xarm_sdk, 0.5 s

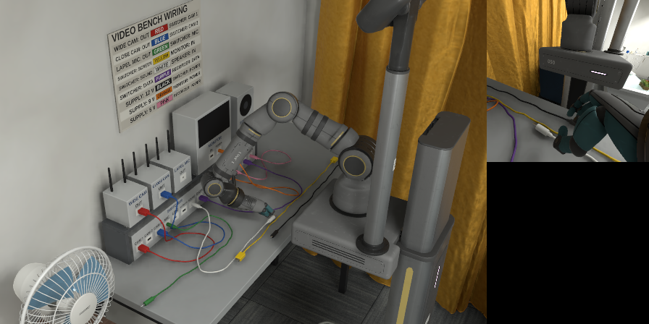R 328 80 63, 1 -61 -79, -100 -3 1, 11, tips 14 22 91, 14 56 92, 5 36 62. Base. Camera -432 1396 1174, 46 -72 -52, -84 -54 0
arm.set_servo_cartesian([328.3, 80.3, 63.3, 179.2, -37.4, -87.7])
arm.set_gripper_position(118)
arm.move_thumb(14.1, 22.5, 90.6)
arm.move_index(14.5, 56.2, 91.6)
arm.move_middle(5.4, 36.3, 62.5)
base.move(0.0, 0.0, 0.0)

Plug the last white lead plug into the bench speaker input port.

arm.set_servo_cartesian([326.9, 69.1, 46.0, 180.4, -38.1, -91.9])
arm.set_gripper_position(121)
arm.move_thumb(14.2, 22.8, 91.0)
arm.move_index(14.7, 56.2, 91.9)
arm.move_middle(5.3, 36.4, 61.8)
